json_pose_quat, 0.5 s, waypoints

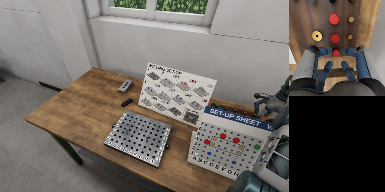R 732 -231 947, 8 0 -100, 72 -70 6, 46, tips 0 -33 158, 32 0 158, 0 32 158, -32 0 158. Base. Head 24 43. Camera 15 197 1552, 67 30 -68, 41 -91 0
{"arm": {"position": [0.732, -0.231, 0.947], "rotation": [0.015, 0.920, 0.390, 0.036], "gripper": 0.046, "thumb": [0.000, -0.033, 0.158], "index": [0.032, 0.000, 0.158], "middle": [0.000, 0.032, 0.158], "ring": [-0.032, 0.000, 0.158]}, "base": [0.000, 0.000, 0.000], "head": [0.420, 0.750]}

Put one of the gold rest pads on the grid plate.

{"arm": {"position": [0.733, -0.232, 0.899], "rotation": [0.015, 0.920, 0.389, 0.036], "index": [0.033, 0.000, 0.157], "middle": [0.000, 0.033, 0.157], "ring": [-0.033, 0.000, 0.157]}, "head": [0.418, 0.750]}
